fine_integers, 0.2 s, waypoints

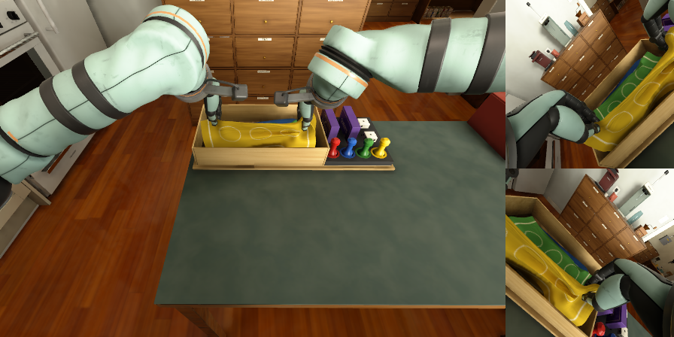R 657 -105 96, 1 0 -100, 100 -2 1, 0, tips 10 38 102, 17 44 104, 3 48 105. L 647 78 121, 5 -1 -100, -100 2 -5, 0, tips 13 -36 103, 18 -45 105, 4 -44 104. Base. Head 0 28. Camera 268 0 401, 66 0 -75, 0 -100 0
65694,-10526,9641,22465,21915,78,0,964,3837,10194,1724,4438,10371,307,4782,10468,64651,7758,12082,-21780,22246,-648,0,1276,-3573,10288,1843,-4454,10478,389,-4426,10368,0,0,0,19,4878

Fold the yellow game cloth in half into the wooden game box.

65921,-10523,9449,22465,21914,79,0,1625,6314,8775,1631,2767,9506,365,3851,10031,65182,7766,11769,-21709,22172,-795,0,1731,-6301,8704,1576,-2601,9481,450,-3632,9928,0,50,1,21,4879
